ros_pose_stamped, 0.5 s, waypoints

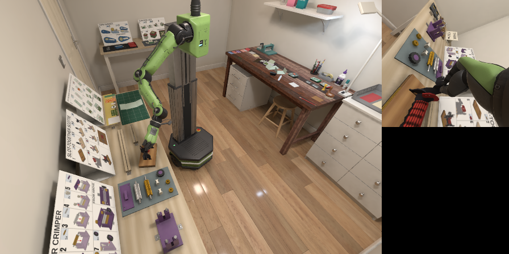R 362 -649 145, -25 -49 -83, 80 -59 10, 0, tips 15 37 124, 17 54 126, 7 45 63, -10 43 56. Base. Camera 1038 -883 940, -55 47 -69, 65 76 0
pose: {position: {x: 0.3623, y: -0.6494, z: 0.1448}, orientation: {x: 0.860, y: 0.420, z: -0.232, w: 0.173}}
gripper: {position: 0.0000}
thumb: {thumb_x: 0.0153, thumb_y: 0.0372, thumb_z: 0.1245}
index: {index_x: 0.0168, index_y: 0.0544, index_z: 0.1257}
middle: {middle_x: 0.0067, middle_y: 0.0448, middle_z: 0.0630}
ring: {ring_x: -0.0100, ring_y: 0.0429, ring_z: 0.0555}
base: {forward: 0.0000, left: 0.0000, turn_left: 0.000}

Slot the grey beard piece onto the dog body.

pose: {position: {x: 0.3622, y: -0.6494, z: 0.1449}, orientation: {x: 0.860, y: 0.421, z: -0.232, w: 0.172}}
gripper: {position: 0.0039}
thumb: {thumb_x: 0.0155, thumb_y: 0.0334, thumb_z: 0.1244}
index: {index_x: 0.0158, index_y: 0.0604, index_z: 0.1257}
middle: {middle_x: 0.0067, middle_y: 0.0438, middle_z: 0.0720}
ring: {ring_x: -0.0100, ring_y: 0.0407, ring_z: 0.0641}
base: {forward: 0.0001, left: 0.0000, turn_left: 0.000}
